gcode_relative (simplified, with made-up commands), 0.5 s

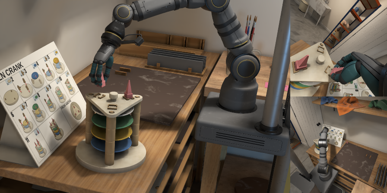R 459 335 1094, 2 4 -100, 27 96 5, 16, tips 13 26 104, 18 54 105, 3 55 105. Base. Camera -5 1542 1589, 24 -89 -39, -96 -28 6

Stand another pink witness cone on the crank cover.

G91 G1 X-1.1 Y7.0 Z-13.9 A-0.1 B0.0 C1.6 S0.9
M100 (thumb) -1.0 -0.1 0.0
M100 (middle) -0.1 -0.6 -0.9
